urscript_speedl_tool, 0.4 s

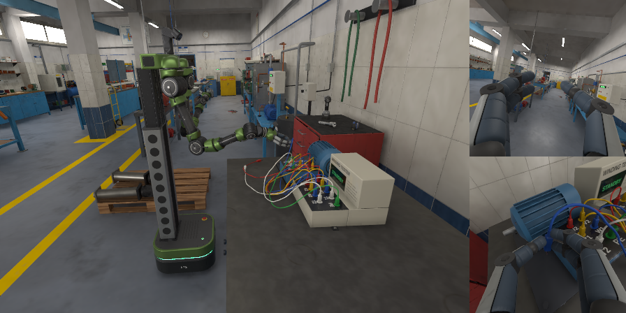R 299 424 1335, 86 34 -39, -45 10 -89, 6, tips 0 -10 145, 12 13 146, -12 12 147. L -293 202 2399, -24 -42 88, 97 -11 21, 40, tips 0 29 146, 12 -28 147, -12 -28 146. Base. Camera 1531, -1 35 94, 100 3 0

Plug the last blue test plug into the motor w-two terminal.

speedl(in_tool([-0.039, 0.026, 0.182, -0.13, 0.33, -0.52]), a=5) # right
rq_move(255) # right
set_thumb([0.000, 0.000, 0.000]) # right
set_index([0.000, 0.000, 0.000]) # right
set_middle([0.000, 0.000, 0.000]) # right
speedl(in_tool([0.001, 0.001, -0.001, 0.00, 0.00, 0.00]), a=5) # left
rq_move(174) # left
set_thumb([0.000, 0.000, 0.000]) # left
set_index([0.000, 0.000, 0.000]) # left
set_middle([0.000, 0.000, 0.000]) # left
set_base([0.000, 0.000, 0.000])
